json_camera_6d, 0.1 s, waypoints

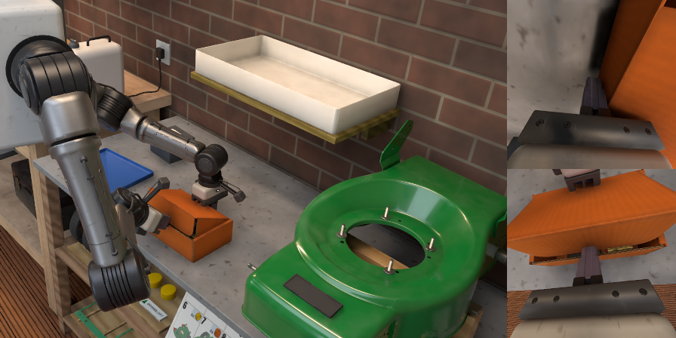R -240 141 1493, 48 28 83, 74 38 -55, 0. L -129 126 1623, -8 87 49, -67 31 -67, 0. Base. Camera 960, 8 -87 -49
{"right": {"position": [-0.240, 0.141, 1.493], "rotation": [0.470, -0.882, 0.025, 0.741, 0.379, -0.554], "gripper": 0.000}, "left": {"position": [-0.129, 0.126, 1.623], "rotation": [0.737, 0.379, -0.560, -0.672, 0.314, -0.671], "gripper": 0.000}, "base": [0.000, 0.000, 0.000]}

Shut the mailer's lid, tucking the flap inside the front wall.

{"right": {"position": [-0.249, 0.127, 1.472], "rotation": [0.468, -0.883, 0.018, 0.741, 0.381, -0.553], "gripper": 0.000}, "left": {"position": [-0.133, 0.137, 1.627], "rotation": [0.736, 0.380, -0.561, -0.673, 0.319, -0.667], "gripper": 0.000}, "base": [0.000, 0.000, -0.001]}
